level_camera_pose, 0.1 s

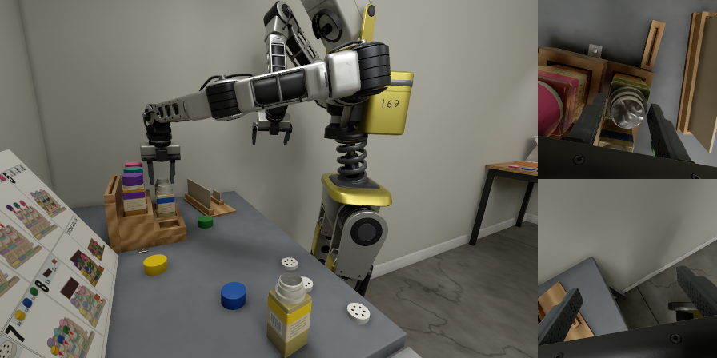R 8 91 938, -9 76 64, 99 0 15, 110. L -339 215 772, -6 99 12, 89 0 46, 49. Base. Camera 344, 1 25 97, 100 -4 0
R502523484491576564599500515110 L415554443494599512589500546049 B500500500

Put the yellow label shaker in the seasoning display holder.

L417547441494599512588500547049
